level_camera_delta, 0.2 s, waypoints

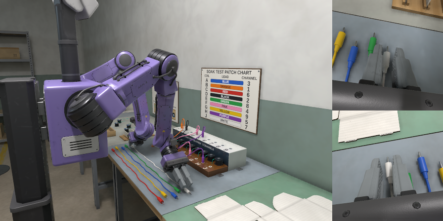R 68 428 772, 41 57 -71, -87 0 -50, 19. L -192 428 1231, -41 57 71, 87 0 50, 19. Base. Camera 462, 0 20 98, 100 1 0

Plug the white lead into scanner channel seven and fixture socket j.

R500513500500501500500 L501515500499500500500
